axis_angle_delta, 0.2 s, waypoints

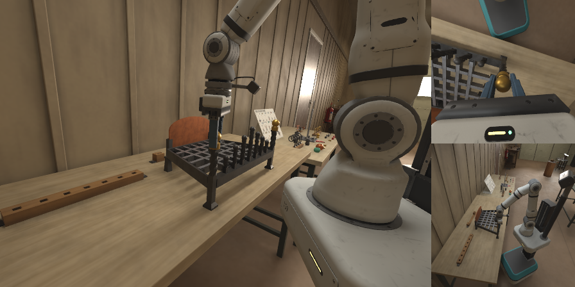R 350 -136 196, 0 0 -100, 23 97 0, 31. Base. Camera 339 382 329, 2 -97 -26, -100 -4 7

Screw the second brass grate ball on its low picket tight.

position: 0.0 0.0 0.0; rotation: -0.01 0.03 -1.00 0.1; gripper: 4.6
base: 0.0 0.0 0.0
